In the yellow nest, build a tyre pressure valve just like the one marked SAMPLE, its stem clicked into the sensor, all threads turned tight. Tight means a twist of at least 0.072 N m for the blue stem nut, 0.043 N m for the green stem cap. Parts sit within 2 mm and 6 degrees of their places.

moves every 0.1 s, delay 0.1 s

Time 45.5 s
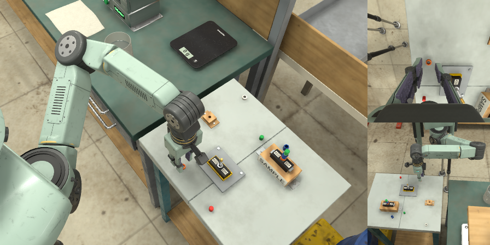C558 R501706349500600500580500560030e432659406

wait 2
R501507500
R501514499
R500516499
R500514500
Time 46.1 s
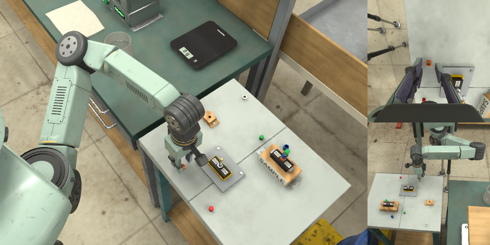C558 R501709349500600500580500560030e432660406

R500510500
R500506500
R500503500
hold
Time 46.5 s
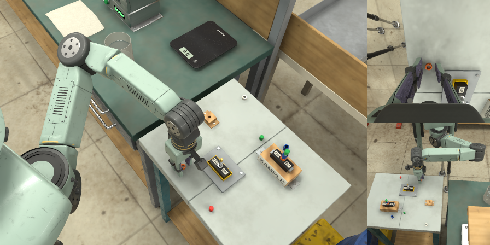C558 R501713349500600500580500560030e432662407

hold
R500499500500500500470
hold
R500500500
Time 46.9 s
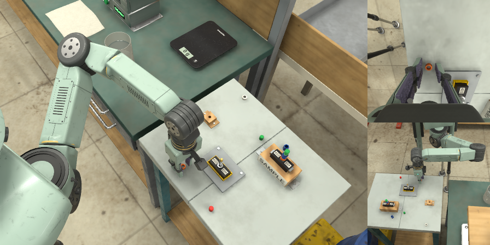C558 R501714349500600500580500560029e432662407

hold
hold
hold
hold
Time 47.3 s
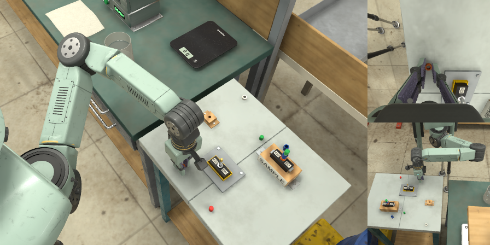C558 R501714349500600500580500560014e432662407

hold
R502489500
R506477499
R516466499
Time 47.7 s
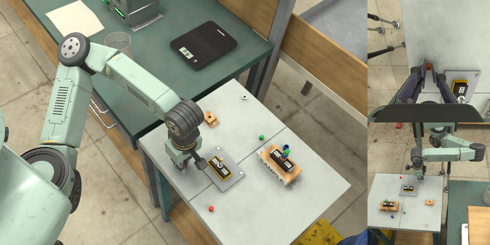C558 R501711349500600500580500560014e433660406

R526462498
R536466497
R541472497
R540481498
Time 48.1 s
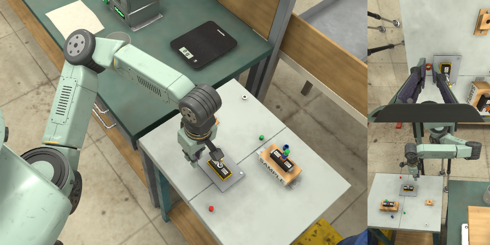C558 R511697348499600500580501560014e441654402

R534491498
R524499499
R516503499
R508504500
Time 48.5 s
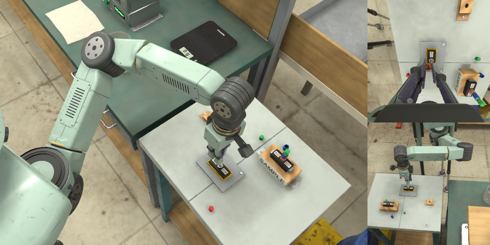C558 R525692347499600500580501560014e453651396

R503503500
hold
hold
hold
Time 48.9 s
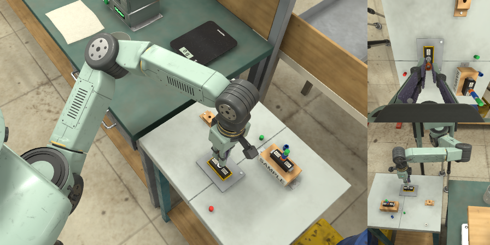C558 R527693347500600500580500560014e454652396

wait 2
R500502500
R500504500
R500506500
R500507500
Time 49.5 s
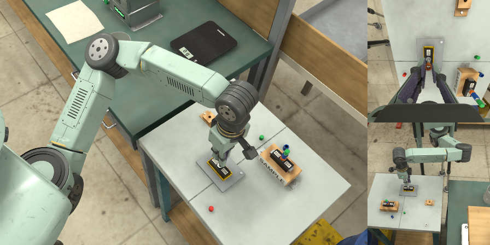C558 R527695347500600500580500560014e454652396

R500508500
R500510500
R500513500
R500514500
